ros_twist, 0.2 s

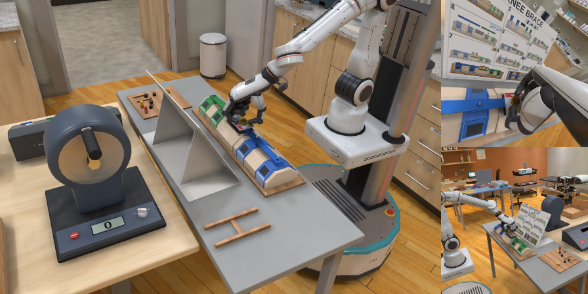R 549 -1 91, 0 1 -100, 86 -50 0, 17, tips 24 40 155, 24 94 156, 9 62 105, -14 58 93, -31 56 84. Base. Camera 1108 1013 825, -34 -73 -59, -91 41 2

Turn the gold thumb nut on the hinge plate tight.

twist: {linear: {x: 0.000, y: 0.000, z: 0.000}, angular: {x: 0.03, y: 0.00, z: 0.70}}
gripper: {position: 0.017}
thumb: {thumb_x: 0.000, thumb_y: 0.000, thumb_z: 0.000}
index: {index_x: 0.000, index_y: 0.000, index_z: 0.000}
middle: {middle_x: 0.000, middle_y: 0.000, middle_z: 0.000}
ring: {ring_x: 0.000, ring_y: 0.000, ring_z: 0.000}
little: {little_x: 0.000, little_y: 0.000, little_z: 0.000}
cmd_vel: {linear: {x: 0.000, y: 0.000}, angular: {z: 0.00}}
